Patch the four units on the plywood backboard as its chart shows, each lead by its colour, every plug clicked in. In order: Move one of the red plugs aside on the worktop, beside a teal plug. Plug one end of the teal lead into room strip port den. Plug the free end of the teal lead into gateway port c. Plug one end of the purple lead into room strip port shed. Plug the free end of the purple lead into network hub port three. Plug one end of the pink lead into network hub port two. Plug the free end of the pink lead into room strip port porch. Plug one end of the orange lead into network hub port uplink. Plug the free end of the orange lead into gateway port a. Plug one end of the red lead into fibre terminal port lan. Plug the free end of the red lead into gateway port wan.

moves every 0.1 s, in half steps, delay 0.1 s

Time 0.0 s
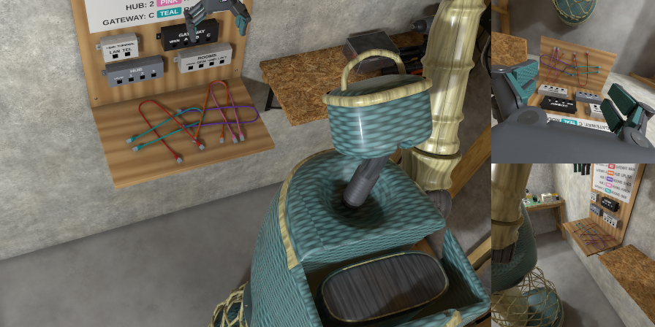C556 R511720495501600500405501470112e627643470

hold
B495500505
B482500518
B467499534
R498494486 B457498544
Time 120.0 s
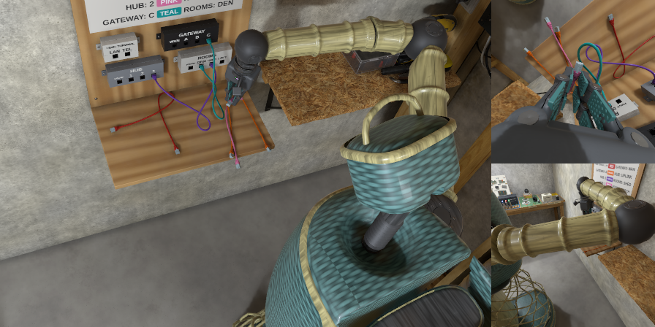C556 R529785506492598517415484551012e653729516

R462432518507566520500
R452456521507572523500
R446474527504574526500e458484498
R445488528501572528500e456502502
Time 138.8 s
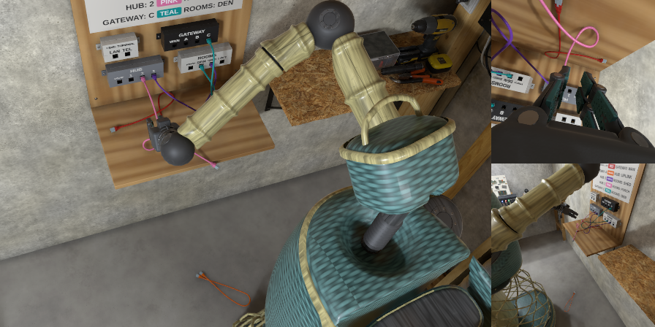C556 R477804482471564571407499462023e578704493

R607516458444508480500
R608524462447508480500e602528554
R605534470454508482500e592540549
R599544481465506485500e583540541
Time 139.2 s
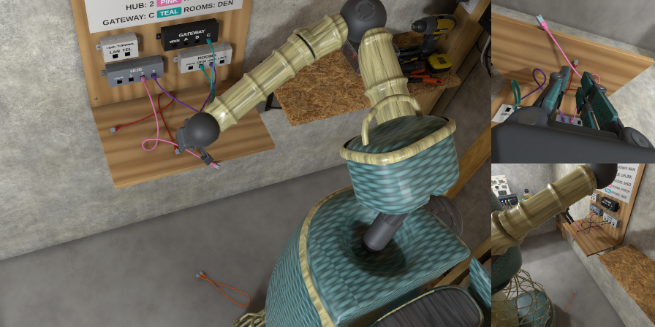C556 R500808473485589542405499468023e600705503

R588556494478504490500
R578564503489502494500
R562558509
R545544508
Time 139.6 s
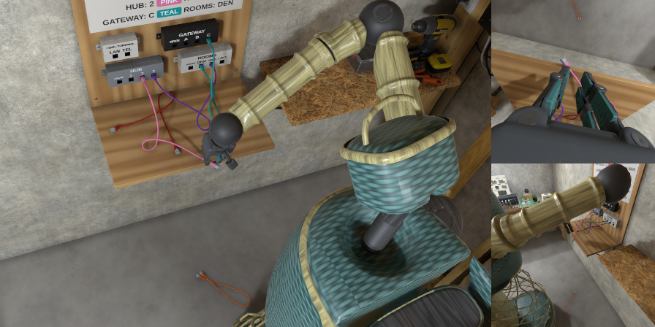C556 R516818471490595530405500470023e615713511

R524522503
hold
R500500500
hold
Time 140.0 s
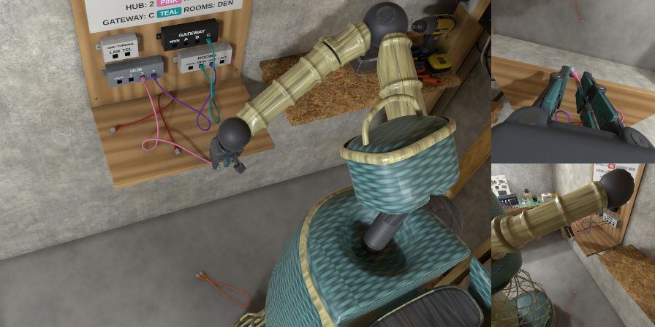C556 R522824472491595530405500470023e620716512

hold
hold
R499502499
R496502498
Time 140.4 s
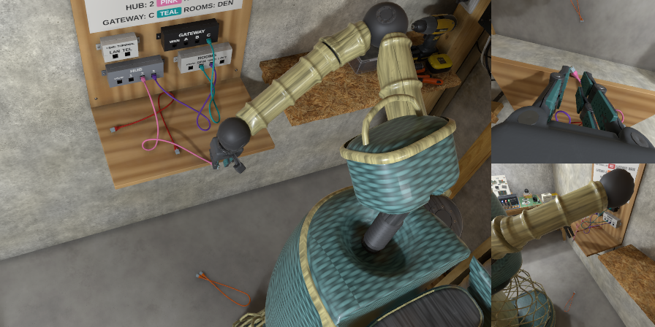C556 R522824472491595530405500470023e620716512

hold
hold
hold
R497502494510488499500
R495504488521476497500e462488488
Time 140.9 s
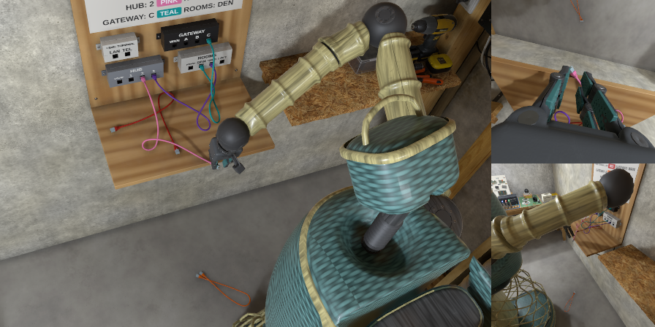C556 R522824472491595530405500470023e619716512

R492506483530466492500e437480478
R490506480538458488500e421468469
R488508478543456485500e403464458
R488508478546458483500e392466449
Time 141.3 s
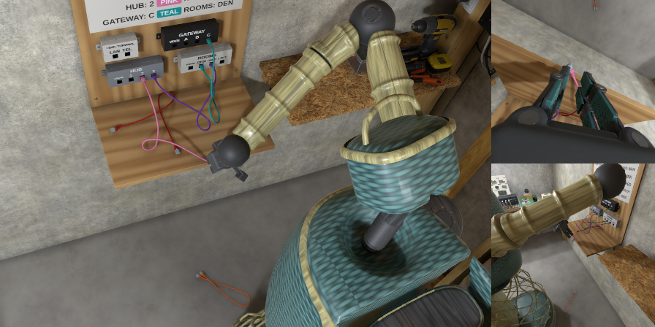C556 R521826469487588546415514449023e607711508

R490508482545460478500e389470441
R489512488545464476500e387478437
R488518505544468477500
R489526518541472477500
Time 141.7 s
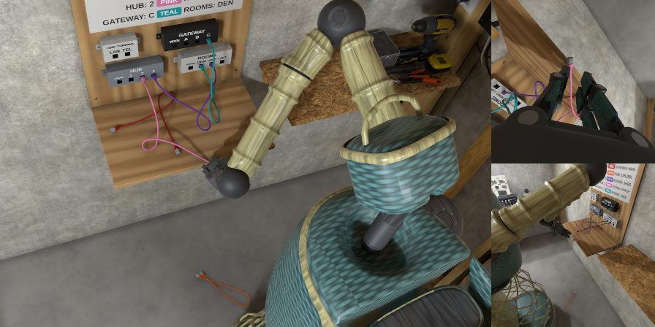C556 R518828466481571568438546436023e583705496

R490524522532478479500
R493520519524484484500
R498512513513492491500
hold
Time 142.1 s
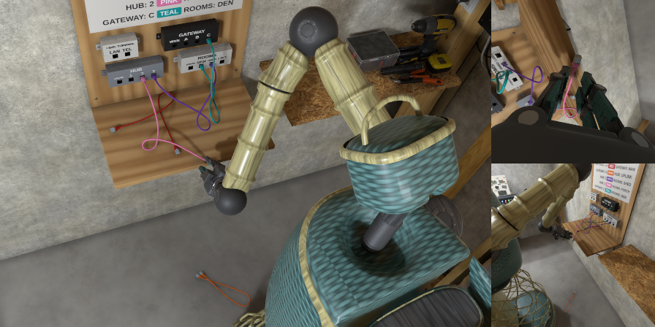C556 R516832470478556580456567440023e567705486

hold
hold
R504508510497502500500
R506514519496504498500
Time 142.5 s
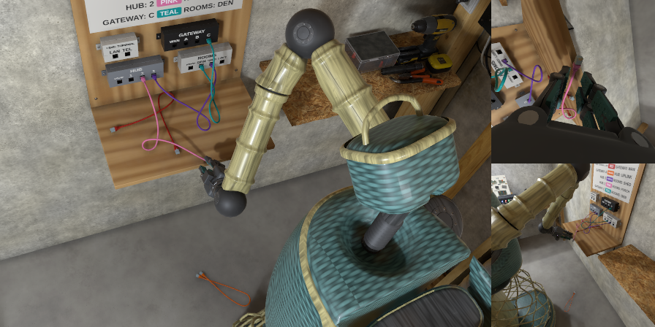C556 R516833471478554581460571442023e565705485

R503516521
R498514518
R498508510
R500502503
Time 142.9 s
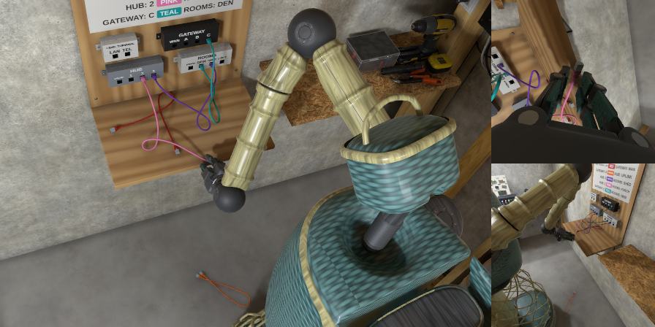C556 R517837475479555581459570441023e567706487

hold
R500500500500500500477
hold
hold
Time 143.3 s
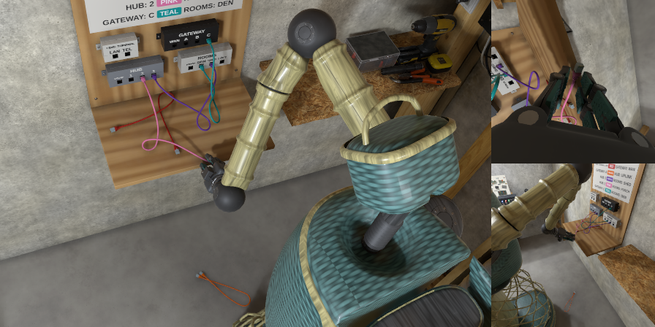C556 R517837476479555581459570441021e567707487

hold
hold
hold
R501488499492510515500e527506521
R501474499485522532500e550510538
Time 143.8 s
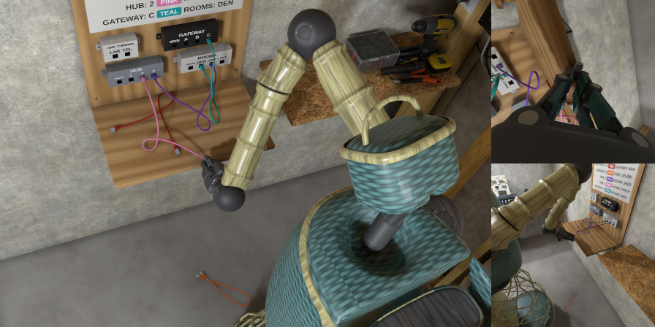C556 R517837476479555581459570441012e567707487

R504464499482534546500e562514549
R504458499479540554500e569520551
R503456497478542557500e572524551
R504456499478544557500e571528546
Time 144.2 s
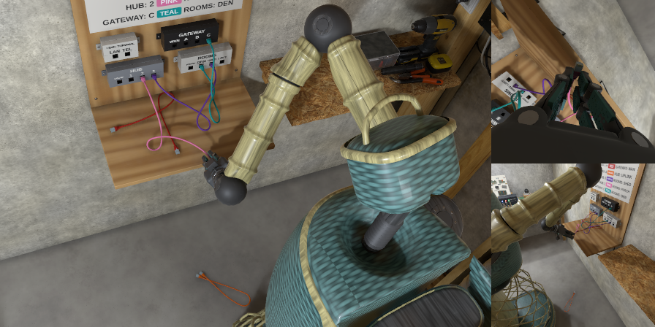C556 R517830475480559578427544447012e580709497

R504456502478546557500e567532542
R500458503478546557500e566534540
R495460510477546555500e565538536
R492462518477546555500e566540535
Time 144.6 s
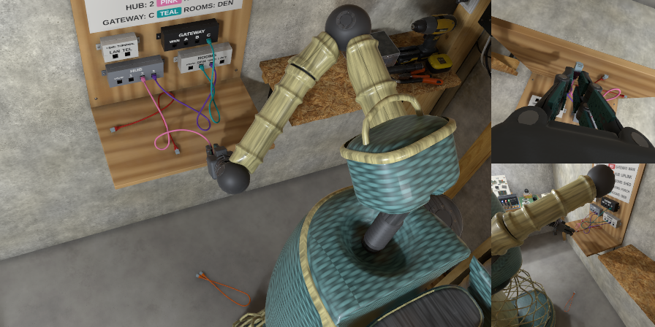C556 R518821475480563575405506470012e596716506

R486464529479548554500e561542532
R480468537477550553500e555546529
R473472545477550553500e552548526
R470474551477550553500e550546523
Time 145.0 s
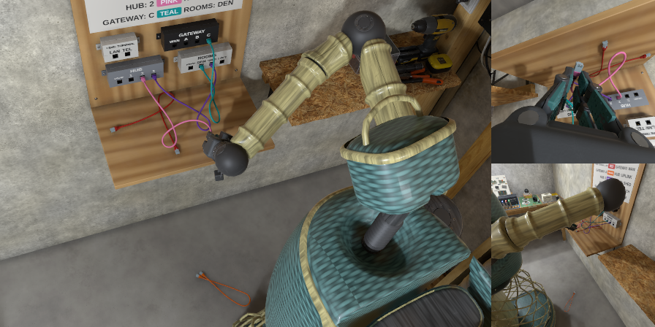C556 R515812481480568571410460513012e609725513

R470474554476550551500e543548518
R469472555477550550500e535550515
R469474555479552548500
R467474553479554548500
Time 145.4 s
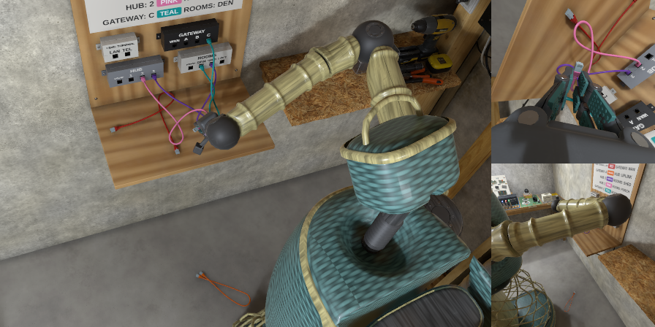C556 R508806492480572566444436553012e619736517

R469474555478554547500
R470474554478554547500
R470472554478554547500e510550505
R469472555478556547500
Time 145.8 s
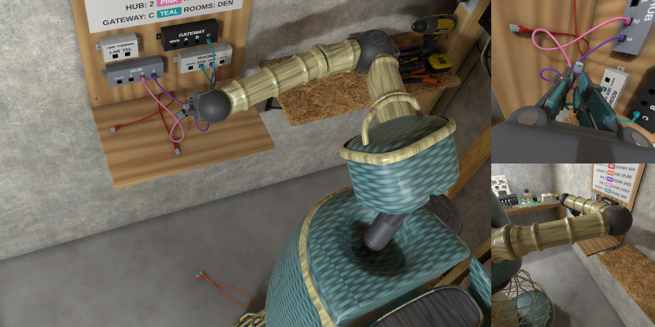C556 R501801505481576562495437577012e622745518

R469474555478558544500
R467474553478558541500
R467474553478558541500
R469474555478560541500
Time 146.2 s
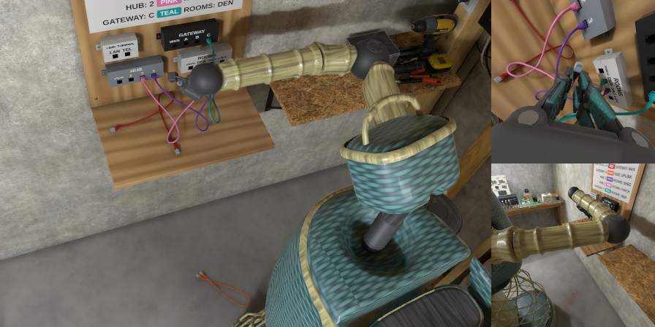C556 R495795517480580556548458577012e621754519

R471478555479560540500e480536496
R472484552481556536500e476538494
R479492543486546529500
R485496532489532521500
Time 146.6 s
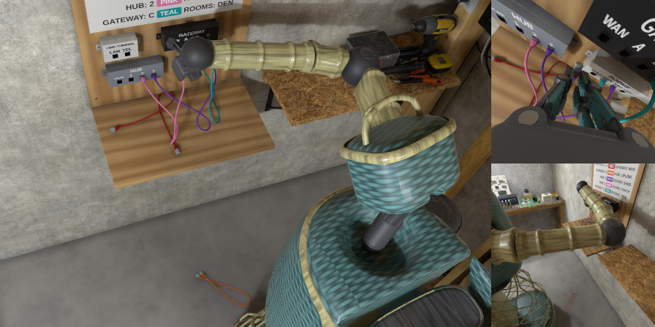C556 R489790527481583552583485554012e617761518

R492498515495516512500
hold
hold
R501500499
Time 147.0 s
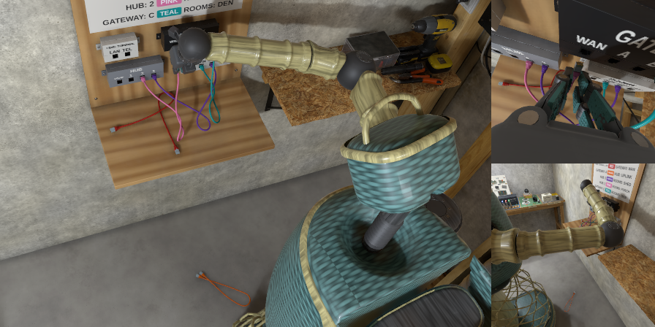C556 R486790533480584550593501537012e616764518

hold
R497496508499500499500
R489490521
R488486519503500500500
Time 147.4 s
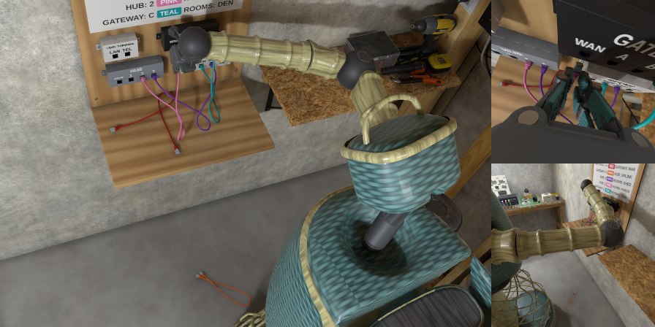C556 R486789535480585550593500537012e615763518

R495484507511500503500
R501488499519500507500
R503496495526500511500
R503496495533500516500
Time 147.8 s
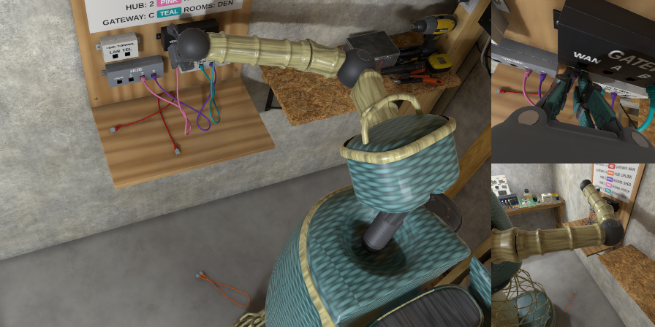C556 R485788536478579557593499537012e615762518

R502494493539498516500e525512504
R502494493542500516500
R500496494544500519500
R500496494544500519500
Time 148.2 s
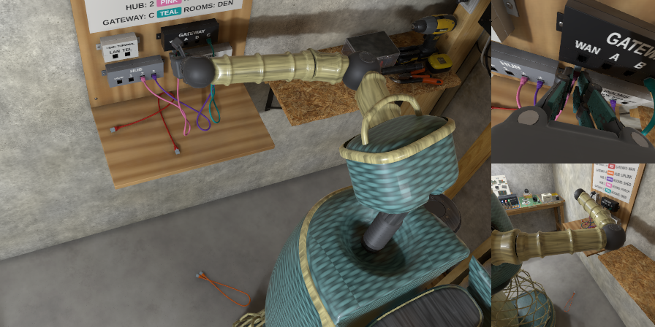C556 R485789536470557577593499537012e619764518

R502494493543498518500
R502492496539500516500
R502494496536500516500
R500492497533500513500
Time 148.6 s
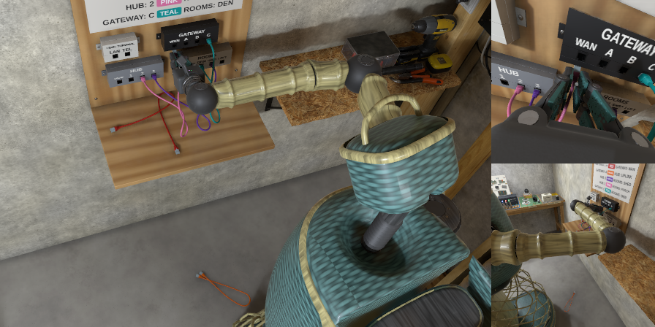C556 R485790536465531588593500537012e621767518

R499492499528500510500
R499490499519500510500
hold
R500496497
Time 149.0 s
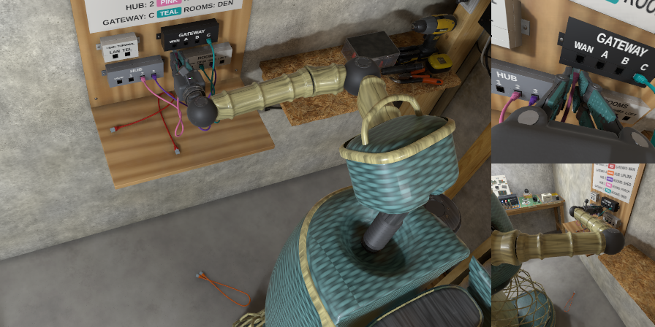C556 R485789536463511592593500537012e621769518

R502502493503500500500
R505508485
R510514475e504516499
R508512479
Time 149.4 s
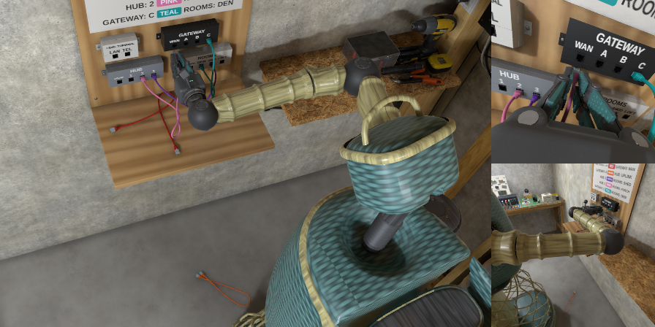C556 R486790534463509592593500537012e621770518

R505508490
hold
hold
hold
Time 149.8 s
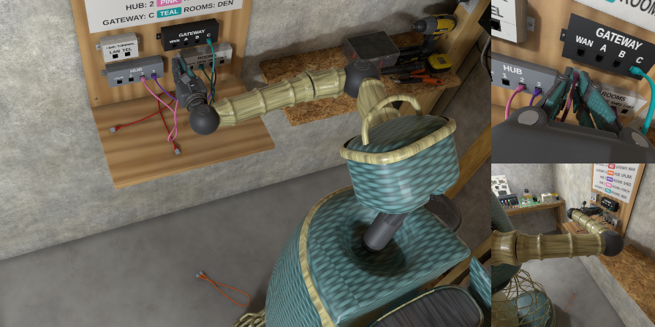C556 R487791532463509592593500537012e621772518

R513514502490496495500
R527530503484494491500
R537538505479492489500
R538540506478492490500
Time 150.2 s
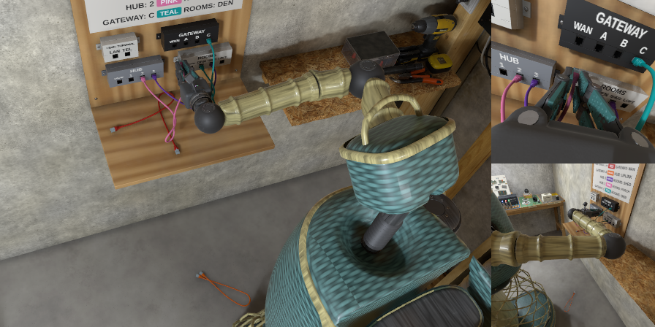C556 R491796532461518590592499540012e625772518

R535540506478492490500
R534538505479492489500
R534536505479492489500
R531532505481492490500
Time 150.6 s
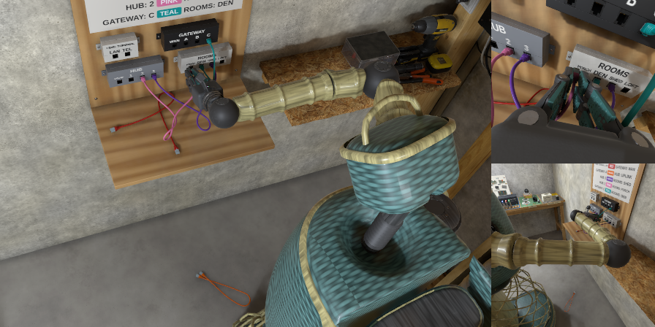C556 R498805533458535583589499546012e637773519

R517520501488494495500
hold
hold
hold
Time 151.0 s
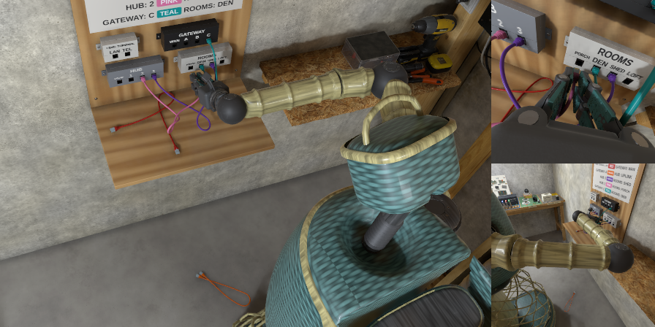C556 R501808534456543579587500549012e643772519

hold
hold
R500500500
hold
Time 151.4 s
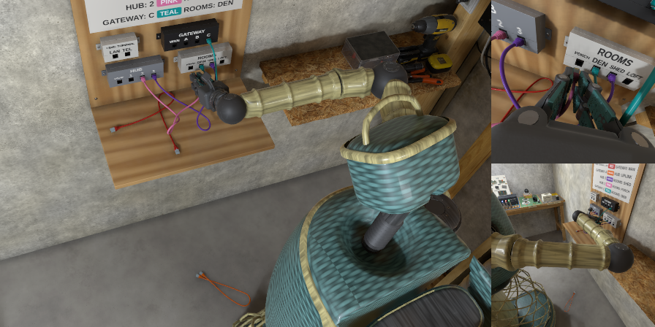C556 R502808534456543579587500549012e643772519

hold
R495500512484500488500
R490498525470498478500
R487494525475498484500
R491498516
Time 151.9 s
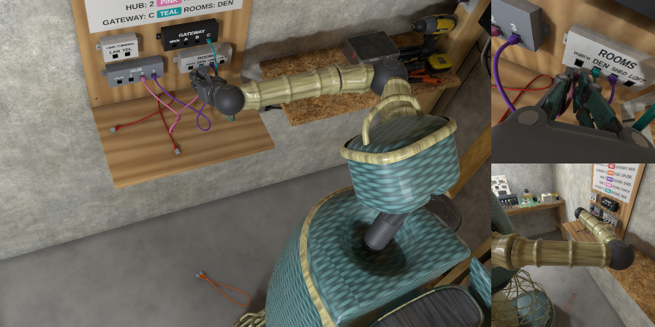C556 R501808537460554574587498549012e641768519

R495500515
R496498514
R497498511
R497496511
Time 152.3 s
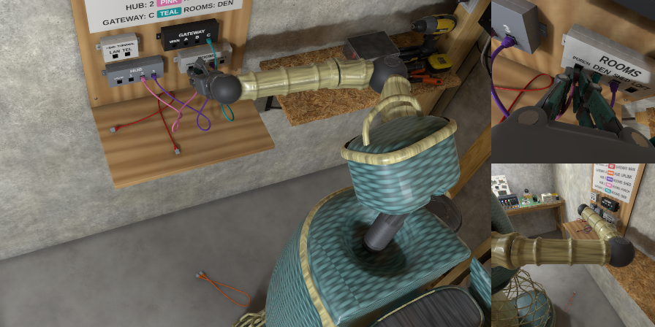C556 R499808539461559571587499550012e640767519

R497494511
R497492511
R498494513e503504500
R501498513e501508499
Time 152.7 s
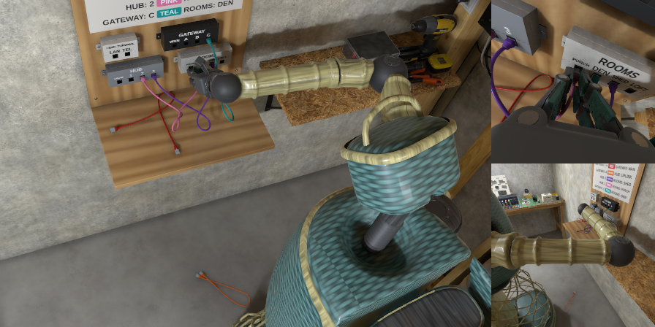C556 R499807539461559570587499550012e640766519

R504500513
R505502514503502500500
R499506514507506502500
R495508510510512505500
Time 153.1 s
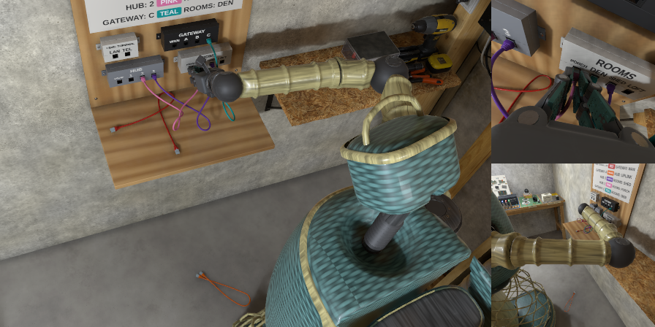C556 R500807540460558571587499550012e641767519

R494510505514516506500
R493510504514516506500
R496508504510510505500
R497506503
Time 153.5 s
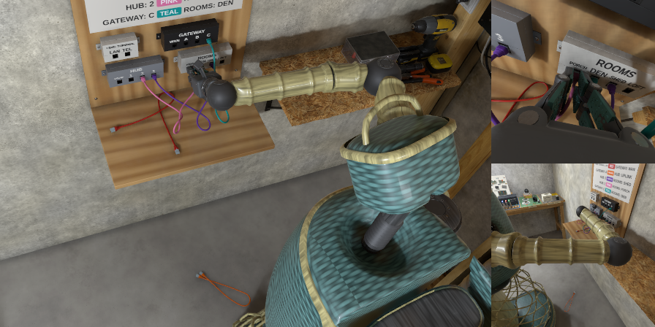C556 R498807541464551579591498542012e636770519

hold
hold
hold
R498504504500502500500
R498504507504504502500
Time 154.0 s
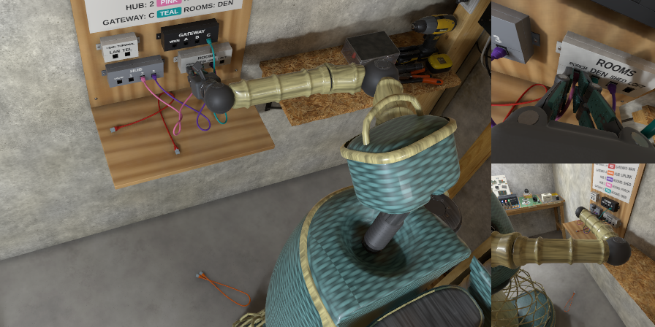C556 R498808541466548581592498540012e635770519

R498506507517504507500
R500508506528500510500
R500508506530498513500
R500508506530500513500
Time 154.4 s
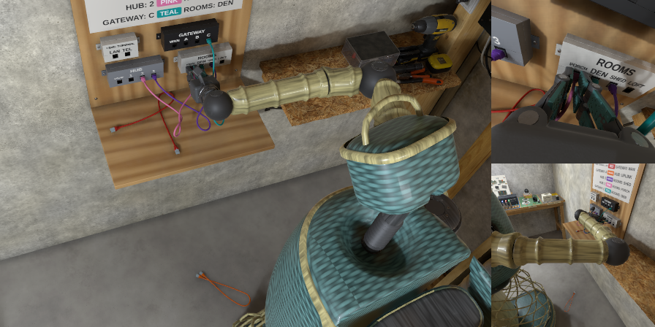C556 R498808542465536587592498538012e634773519

R498508507532502512500
R498508507533500513500
R498508507533500513500
R498506507528500510500
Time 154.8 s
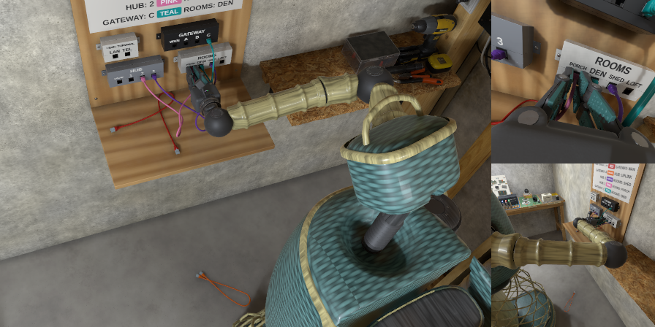C556 R497809542462511592592498538012e634778518

R500504506504500502500
R500500503482500492500
R500500503482502492500
R500502503492500497500
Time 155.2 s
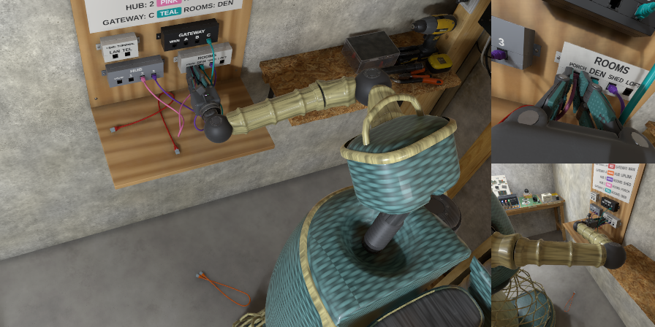C556 R497810542462505592592498538012e633779518

hold
hold
hold
R498504507503500500500
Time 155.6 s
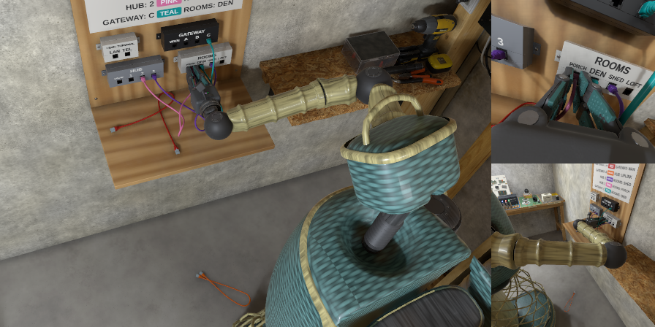C556 R497810542462509592592498538012e633778518

R497504511
R495504515500500500500
R495502515496500498500
R495502518
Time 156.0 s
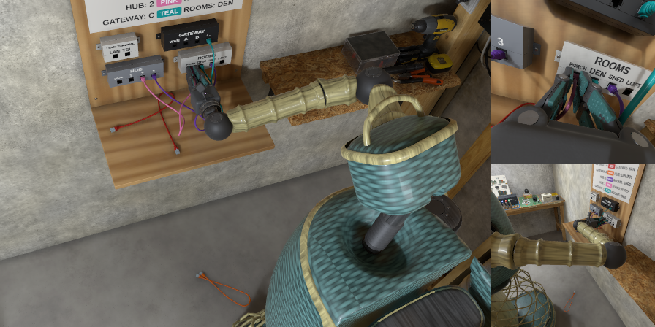C556 R497810542462507592592498538012e633778518

R495502515
R498502507
R503502500
R501502499
